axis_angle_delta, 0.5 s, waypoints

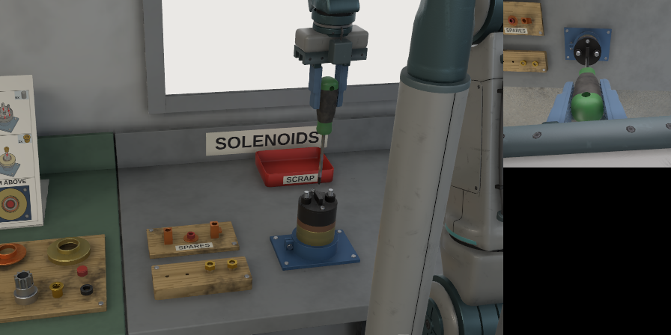R 486 122 312, 0 0 -100, 26 -97 0, 31. Base. Camera -546 326 730, 88 -7 -47, -6 -100 3

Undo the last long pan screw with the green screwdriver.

position: -1.7 -0.3 -0.2; rotation: 0.00 0.00 -1.00 57.6; gripper: 2.2
base: 0.0 0.0 0.0
